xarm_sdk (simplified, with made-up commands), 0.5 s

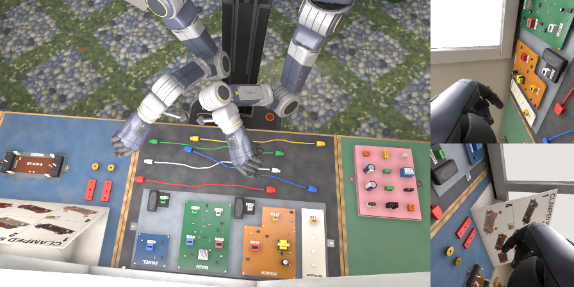R 445 -308 166, 0 -74 -67, 100 0 0, 41, tips 15 8 125, 15 85 125, 6 44 74, -10 40 66, -22 39 60. L 444 107 166, 0 74 -67, -100 -1 0, 42, tips 15 -8 125, 16 -86 125, 6 -44 74, -10 -40 66, -21 -39 60. Base. Camera 781 48 1092, -38 -7 -92, -16 99 -1
right.set_servo_cartesian([444.9, -308.3, 166.1, 180.0, 48.0, 90.0])
right.set_gripper_position(365)
right.move_thumb(15.3, 8.0, 124.7)
right.move_index(15.0, 84.8, 125.5)
right.move_middle(5.9, 43.8, 73.9)
right.move_ring(-9.9, 40.2, 66.0)
right.move_little(-21.5, 38.6, 60.0)
left.set_servo_cartesian([444.2, 107.1, 165.8, -180.0, 48.0, -89.7])
left.set_gripper_position(368)
left.move_thumb(15.3, -8.0, 124.5)
left.move_index(15.5, -85.6, 125.3)
left.move_middle(6.4, -43.7, 74.5)
left.move_ring(-9.9, -40.2, 66.2)
left.move_little(-21.3, -39.2, 59.6)
base.move(0.0, 0.0, 0.0)

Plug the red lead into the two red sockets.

right.set_servo_cartesian([443.7, -308.6, 166.7, 179.8, 47.9, 89.9])
right.move_thumb(15.3, 8.2, 124.7)
right.move_index(15.6, 85.6, 125.6)
right.move_middle(5.9, 43.8, 74.0)
right.move_ring(-10.0, 40.9, 65.9)
right.move_little(-21.3, 38.6, 60.1)
left.set_servo_cartesian([443.1, 106.9, 166.3, -179.8, 48.1, -89.6])
left.move_thumb(15.3, -8.7, 124.5)
left.move_index(15.5, -85.7, 125.3)
left.move_middle(6.4, -43.7, 74.6)
left.move_ring(-9.9, -40.2, 66.3)
left.move_little(-20.6, -38.7, 59.8)
base.move(50.5, 14.7, 4.1)
